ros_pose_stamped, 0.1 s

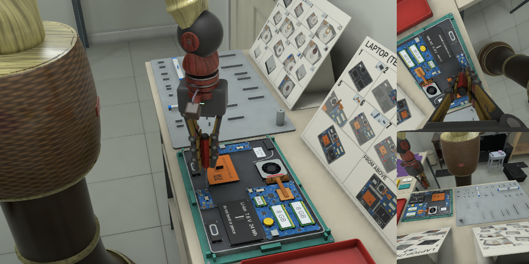R 450 -264 966, 0 0 -100, -96 28 0, 16. Camera 384 -1005 1539, 6 82 -56, 99 -10 -5
pose: {position: {x: 0.4505, y: -0.2642, z: 0.9662}, orientation: {x: -0.600, y: 0.800, z: 0.001, w: 0.001}}
gripper: {position: 0.0160}

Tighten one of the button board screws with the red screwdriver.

pose: {position: {x: 0.4499, y: -0.2632, z: 0.9665}, orientation: {x: -0.599, y: 0.801, z: 0.001, w: 0.001}}
gripper: {position: 0.0000}
